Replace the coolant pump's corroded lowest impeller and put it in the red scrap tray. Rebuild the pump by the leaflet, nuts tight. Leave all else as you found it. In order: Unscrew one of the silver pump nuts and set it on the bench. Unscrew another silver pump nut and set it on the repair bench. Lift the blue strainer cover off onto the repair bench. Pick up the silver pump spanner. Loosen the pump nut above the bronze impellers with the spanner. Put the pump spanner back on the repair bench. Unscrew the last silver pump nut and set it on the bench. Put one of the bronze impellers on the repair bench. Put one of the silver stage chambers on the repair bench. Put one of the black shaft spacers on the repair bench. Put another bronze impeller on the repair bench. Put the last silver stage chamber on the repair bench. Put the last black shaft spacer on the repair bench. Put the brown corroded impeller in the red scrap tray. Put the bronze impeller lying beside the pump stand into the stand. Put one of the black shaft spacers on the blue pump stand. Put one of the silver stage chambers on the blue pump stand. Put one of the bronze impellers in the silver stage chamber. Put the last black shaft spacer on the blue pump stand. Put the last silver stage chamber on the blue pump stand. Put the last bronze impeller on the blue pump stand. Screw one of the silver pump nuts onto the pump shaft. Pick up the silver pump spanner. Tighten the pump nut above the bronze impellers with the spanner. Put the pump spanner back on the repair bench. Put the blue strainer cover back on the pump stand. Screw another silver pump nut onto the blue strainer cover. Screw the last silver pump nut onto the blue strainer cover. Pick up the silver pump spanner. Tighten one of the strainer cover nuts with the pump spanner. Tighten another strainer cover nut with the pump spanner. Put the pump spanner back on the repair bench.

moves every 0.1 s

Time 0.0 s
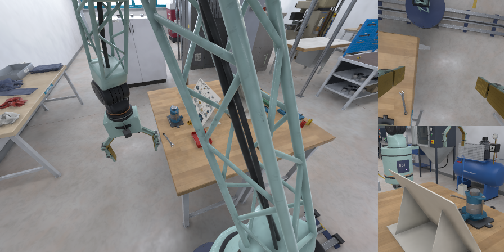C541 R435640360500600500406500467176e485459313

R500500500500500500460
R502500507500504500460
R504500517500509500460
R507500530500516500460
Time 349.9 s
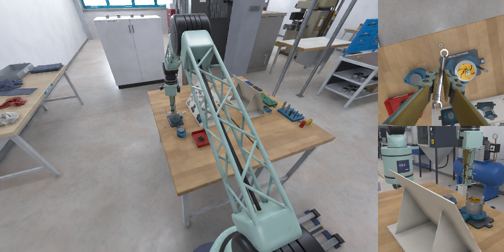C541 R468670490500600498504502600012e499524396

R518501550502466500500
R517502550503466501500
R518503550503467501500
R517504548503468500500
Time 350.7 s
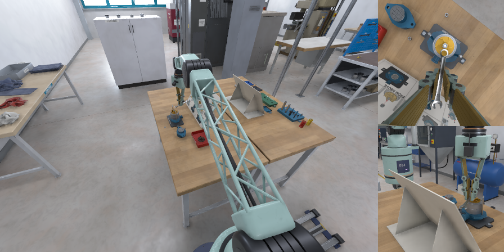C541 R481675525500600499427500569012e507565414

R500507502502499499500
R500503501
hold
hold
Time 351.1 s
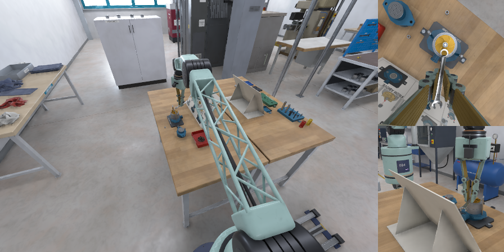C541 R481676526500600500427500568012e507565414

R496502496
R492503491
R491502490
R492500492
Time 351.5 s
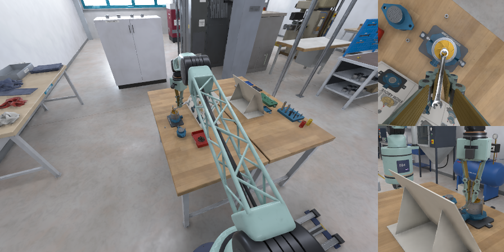C541 R478677523500600501427500568012e506560412

R496501495
R499503498
R500503500
R500502500
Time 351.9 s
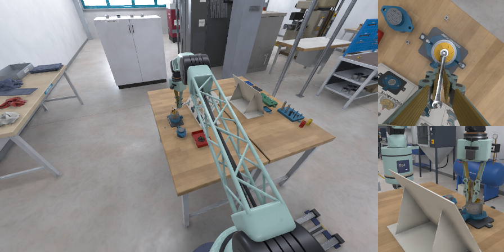C541 R478678522500600500427500568012e505560412

R500501500
hold
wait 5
R501500500
hold
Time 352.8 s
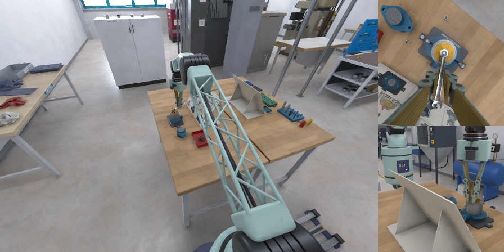C541 R478679522500600500427500568012e505560412

R500500500
R500501500
R500502500
hold
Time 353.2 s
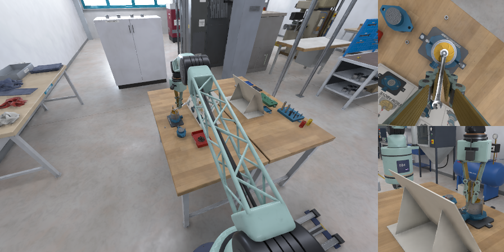C541 R478679522500600500427500569012e505560412

hold
hold
R500501500
R500502500500501500500
R502502498500506500500
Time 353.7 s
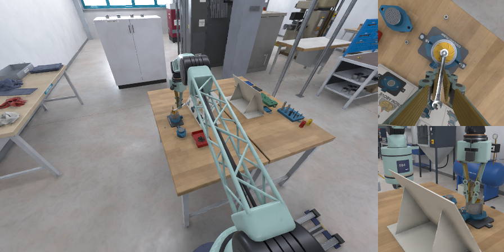C541 R478680521500600500429500570012e505560412

R505500495500512500500
R506499493500514500500
R505499493500514500500
R505499493499514499500
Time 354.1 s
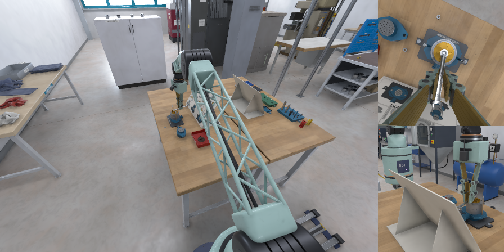C541 R480680519500600502445498584012e506554411

R504499492498514499500
R504499492498514500500
R504499491499514500500
R503499491499514500500
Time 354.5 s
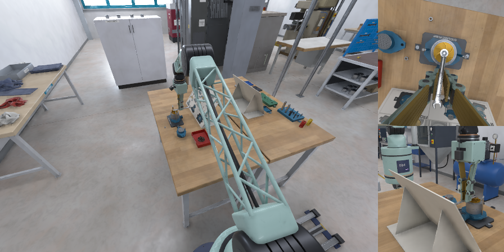C541 R481680516500600502466498594012e507549409

R503499491498514500500
R502499490498514500500
R502499490498514500500
R501499491498512500500
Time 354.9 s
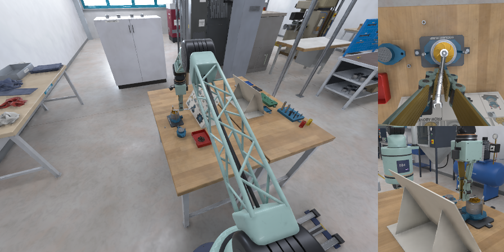C541 R482680513500600503484497599012e507544407

R501500492497509500500
R501500492497509500500
R500500492498509500500
R500500492498508500500
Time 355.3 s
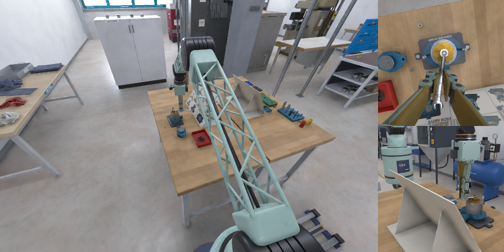C541 R482680511500600502498498600012e507542406

R500500492498508500500
hold
hold
hold
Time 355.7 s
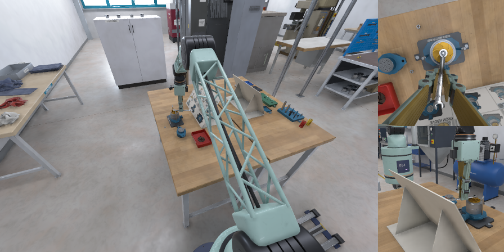C541 R482680511500600503502497600013e507541406

R500500498497496500500
R500500503497489500500
R500500504498492500500
R500500502500496500500
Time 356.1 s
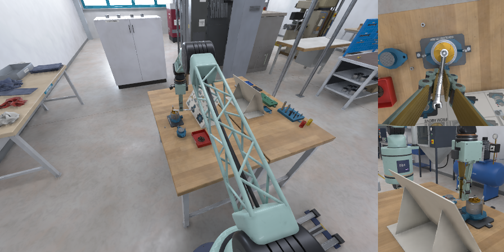C541 R482680512500600499492501600012e507546408

R500498500
R499495500
R500494500
R500494500
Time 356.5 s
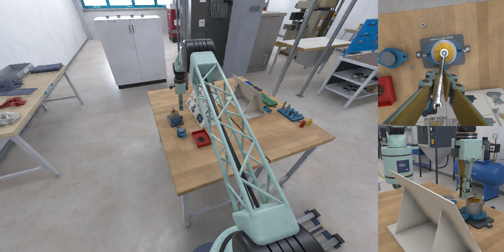C541 R482678512500600500492500600012e507544407

R500489500
R498483497500501500500
R494481487500506500500
R489485476500512499500
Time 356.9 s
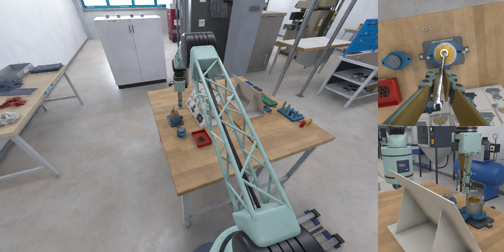C541 R480672508500600501498499600012e507538405

R483490462499519499500
R479494454499523499500
R477497450498524500500
R477500450498524500500
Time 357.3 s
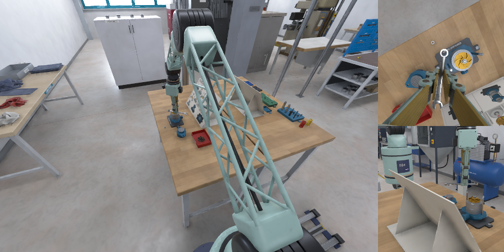C541 R471670489500600502533498595012e502521395

R478504451497525500500
R477507451497525500500
R478512452498523500500
R479517453498523500500
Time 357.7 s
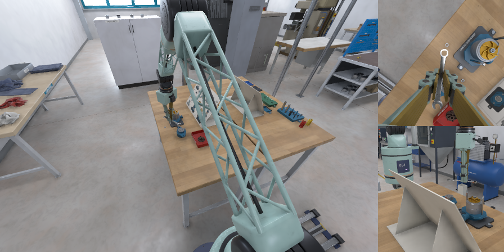C541 R461674467500600502565499576012e494511386

R481526458498521500500
R484534466498517500500
R489544477498511500500
R495548488499506501500
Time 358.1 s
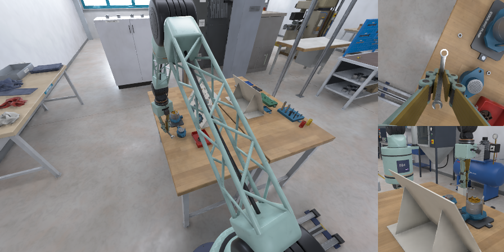C541 R455690454501600500580499559012e486514384

R498548495
R499543499
R500530501
R500519501
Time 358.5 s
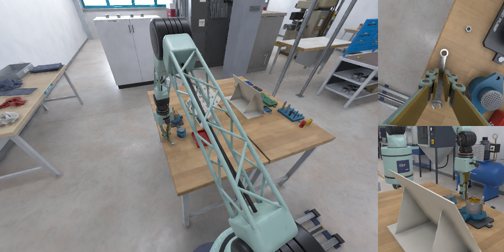C541 R455707453500600499581500559012e483526390

R500507499
R500502499
R500501500
hold
R500501500500500500511
hold
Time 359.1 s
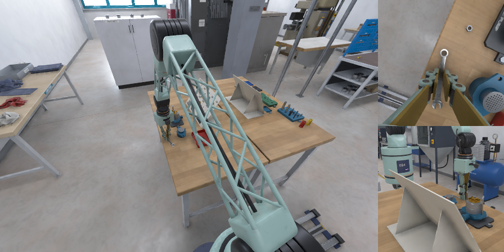C541 R455708453500600500581500559012e483527391

hold
hold
hold
hold
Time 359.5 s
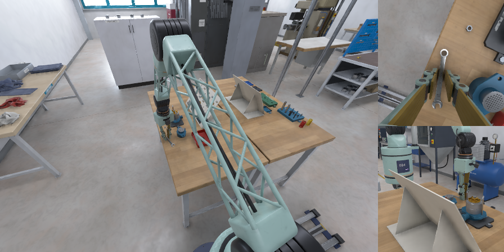C541 R455708453500600500581500559023e483527391

R500500500
R500491500
R500480500
R500470500
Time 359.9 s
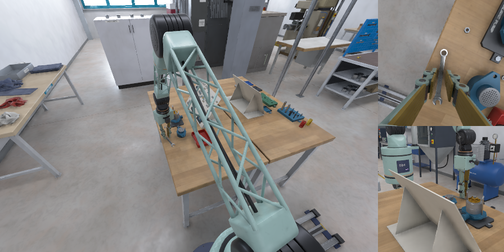C541 R455702453500600500581500559023e484524390

R501469501500497500500
R504476502499489500500
R507485503499481499500
R510492504499472499500
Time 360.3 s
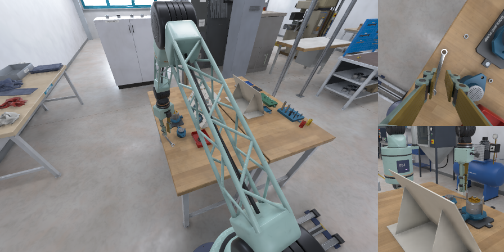C541 R457693454500600500567500574024e487516386

R512493505499466500500
R514494506500463500500
R514496506500462500540
R513497505500462500540
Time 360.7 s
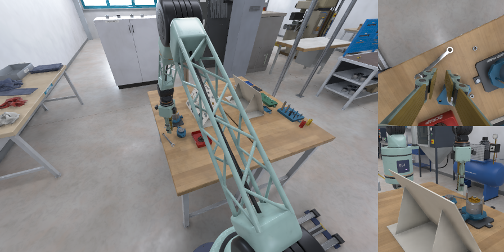C541 R463690457500600500516500599023e491515387

R513497506500462500540
R513498506500462499540
R513499506500462499500
R513499506500462500500
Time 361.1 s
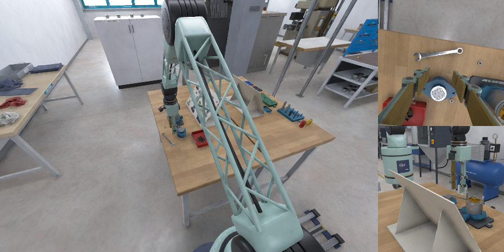C541 R469690459500600500458500591063e495514388

R513499506500462500500
R513499506500463500500
R513500505500463499500
R514500506500462499500
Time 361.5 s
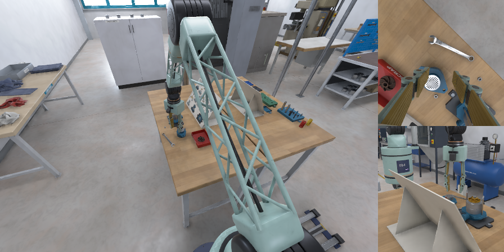C541 R474689462500600500415500553065e498514389

R513500506500462500500
R513501506500462500500
R513500506501463500500
R513501506501463500500
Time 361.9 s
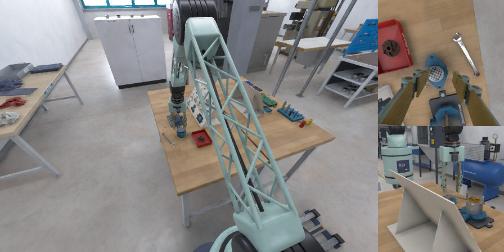C541 R480689464499600500400499497065e502515391

R511501505500468500500
R508502503500477500500
R505502502500487499500
R502501501500495499500
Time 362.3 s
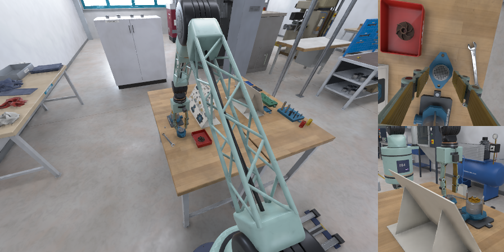C541 R483690466500600500406500467065e505516392

R500500501
hold
hold
hold
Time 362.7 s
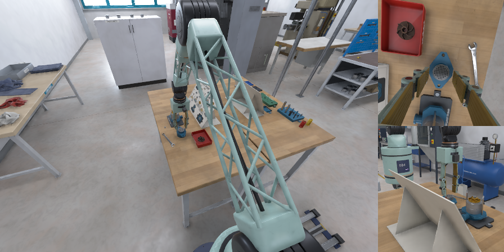C541 R483690466500600500406500467065e505516392

R500509499
R500518499
R500520500
R500515500
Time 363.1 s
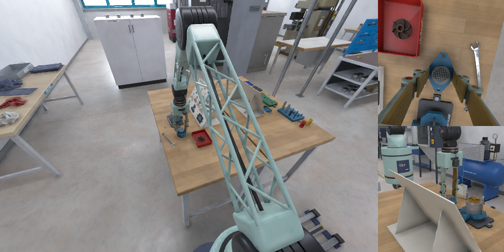C541 R483697465500600499406500467066e504520394

R500507500
hold
hold
R500499500501500500476
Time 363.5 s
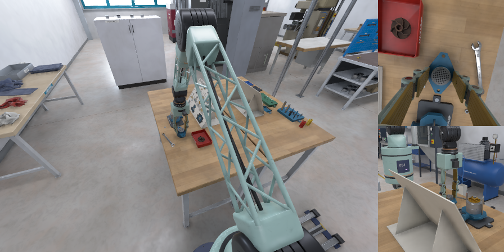C541 R483698465500600500406500467066e504521395

R500500500
hold
hold
hold
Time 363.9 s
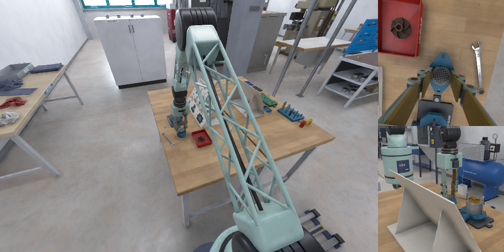C541 R483698465500600501406500467049e504521395

hold
hold
R500500500500500500490
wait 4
R500490500
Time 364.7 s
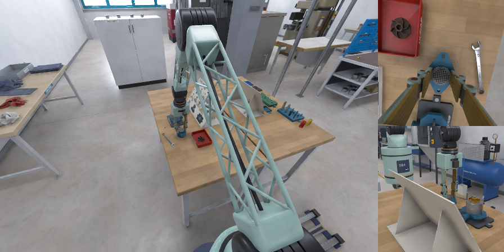C541 R483698465500600501406500467048e504521395

R500478501
R499464503
R498456507499500500500
R496452513
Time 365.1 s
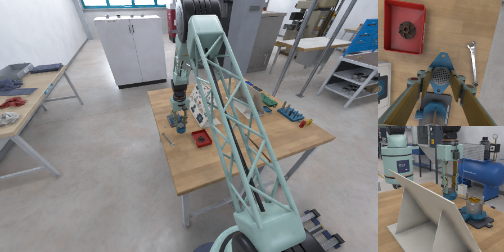C541 R483687466500600501406500467048e505512390

R494453518
R490459526
R488465533
R486473540
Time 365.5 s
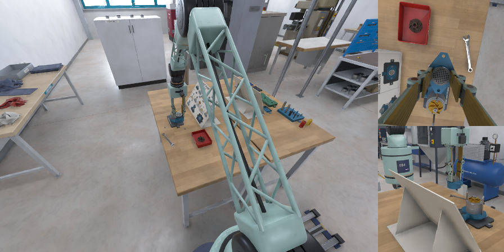C541 R480667476500600500406500467048e505509388

R484482544
R483490547
R483497547
R483503547
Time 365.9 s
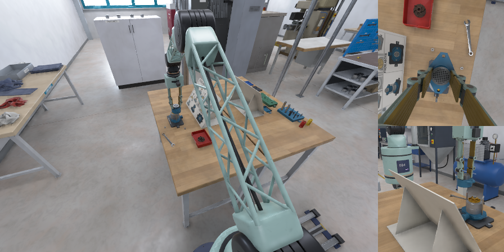C541 R472659497501600498406500467048e502524397

R485509543
R489515530
R494520517
R497520508
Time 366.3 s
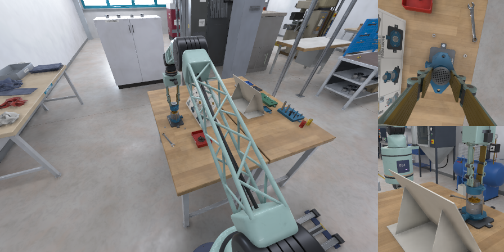C541 R468665510501600498406500467048e499542405

R499518503
R500511500
hold
hold
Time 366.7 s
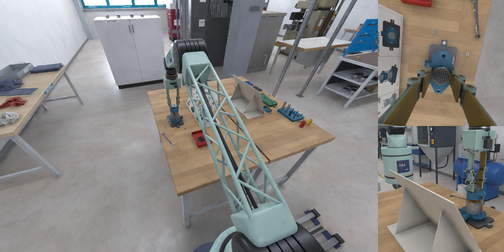C541 R467670511500600500406500467048e499544405

hold
R500501500500499500500
R500503500
R500505500
